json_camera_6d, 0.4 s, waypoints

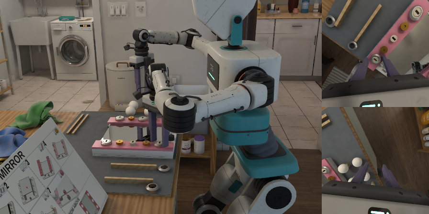R -87 -92 1779, 2 94 35, 63 -28 72, 54. L -5 124 1333, 2 94 35, -66 -25 70, 54. Base. Camera 651, -2 -94 -35
{"right": {"position": [-0.087, -0.092, 1.779], "rotation": [-0.773, -0.206, 0.600, 0.635, -0.285, 0.718], "gripper": 0.054}, "left": {"position": [-0.005, 0.124, 1.333], "rotation": [-0.747, 0.246, -0.618, -0.665, -0.251, 0.704], "gripper": 0.054}, "base": [0.000, 0.000, 0.000]}

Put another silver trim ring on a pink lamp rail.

{"right": {"position": [-0.087, -0.092, 1.779], "rotation": [-0.772, -0.206, 0.601, 0.635, -0.284, 0.719], "gripper": 0.054}, "left": {"position": [0.002, 0.123, 1.271], "rotation": [-0.799, 0.225, -0.558, -0.601, -0.270, 0.752], "gripper": 0.057}, "base": [0.000, 0.000, 0.000]}
